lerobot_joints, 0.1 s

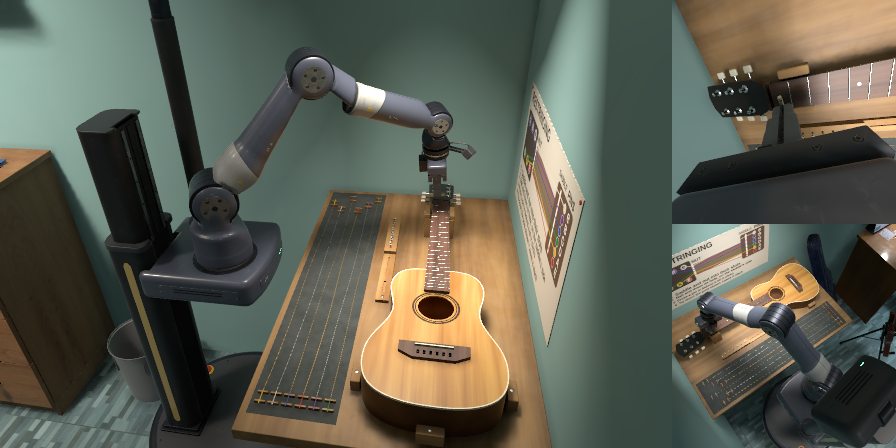R joints -24 48 62 8 61 18, 583 270 132, 8 17 -98, 7 -98 -17, 4. Torso joints 527. Base. Camera 569 -975 816, -18 82 -54, 98 19 -4
{"j1.pos": -24.5, "j2.pos": 48.1, "j3.pos": 62.5, "j4.pos": 8.3, "j5.pos": 61.5, "j6.pos": 17.5, "grip.pos": 4, "t1.pos": 527.1, "forward.pos": 0.0, "left.pos": 0.0, "turn_left.pos": 0.0}

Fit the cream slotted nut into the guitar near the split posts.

{"j1.pos": -25.7, "j2.pos": 50.7, "j3.pos": 59.5, "j4.pos": 8.0, "j5.pos": 60.8, "j6.pos": 21.7, "grip.pos": 0, "t1.pos": 527.1, "forward.pos": 0.0, "left.pos": 0.0, "turn_left.pos": 0.0}
